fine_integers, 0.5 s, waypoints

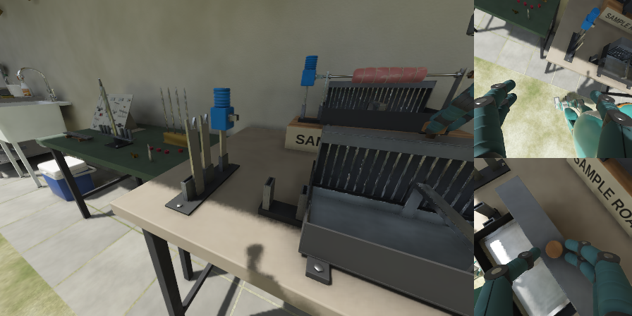R 477 -345 997, 40 20 -89, 52 -85 5, 37, tips 0 -28 145, 12 27 147, -12 26 146. L 296 343 1259, 40 -19 -90, -15 -98 14, 117, tips 0 68 146, 12 -66 147, -12 -66 147. Base. Head 0 24. Camera 200 0 1055, 91 0 -41, 0 -100 0
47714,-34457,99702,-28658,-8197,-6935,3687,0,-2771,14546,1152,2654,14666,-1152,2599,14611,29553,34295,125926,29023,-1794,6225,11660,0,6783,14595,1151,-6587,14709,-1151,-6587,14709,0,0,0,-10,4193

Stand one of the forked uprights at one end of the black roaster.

50064,-33361,108048,-28761,-6192,-8140,3683,0,-2743,14482,1151,2705,14660,-1151,2576,14620,35923,27697,120509,28761,-3051,6814,8364,0,5346,14604,1151,-4512,14698,-1152,-4512,14698,82,22,1,5,4175
